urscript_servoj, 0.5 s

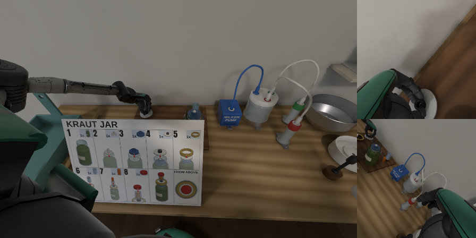R joints 94 78 -66 112 104 -75 -9, 447 -263 382, 1 0 -100, 71 70 0, 96, tips 15 -12 123, 21 106 124, 4 106 125, -13 107 122, -28 104 102. L joints 91 72 -123 80 66 -22 41, 517 498 36, 0 1 -100, -98 -18 0, 14, tips 15 -32 124, 24 -61 125, 6 -61 125, -9 -40 59, -21 -40 53. Torso joints 299. Base. Head 30 42. Camera 103 41 576, 59 37 -72, 50 -87 -4
servoj([1.6322, 1.3574, -1.1544, 1.9515, 1.8213, -1.3038, -0.1536]) # right
rq_move(0) # right
set_thumb([0.015, -0.012, 0.123]) # right
set_index([0.021, 0.106, 0.124]) # right
set_middle([0.004, 0.106, 0.125]) # right
set_ring([-0.013, 0.107, 0.122]) # right
set_little([-0.028, 0.104, 0.102]) # right
servoj([1.5907, 1.2636, -2.1471, 1.4027, 1.1541, -0.3758, 0.7133]) # left
rq_move(217) # left
set_thumb([0.015, -0.032, 0.124]) # left
set_index([0.024, -0.061, 0.125]) # left
set_middle([0.006, -0.061, 0.125]) # left
set_ring([-0.009, -0.040, 0.059]) # left
set_little([-0.021, -0.040, 0.053]) # left
set_torso([0.299])
set_base([0.000, 0.000, 0.0000])
set_head([0.5194, 0.7411])

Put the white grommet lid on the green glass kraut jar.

servoj([1.6793, 1.3439, -2.1084, 1.4772, 1.2864, -0.4664, 0.4916]) # left
rq_move(255) # left
set_thumb([0.016, -0.048, 0.119]) # left
set_index([0.022, -0.053, 0.123]) # left
set_middle([0.006, -0.053, 0.122]) # left
set_ring([-0.010, -0.042, 0.056]) # left
set_little([-0.021, -0.041, 0.052]) # left
set_base([0.000, 0.000, -0.0004])
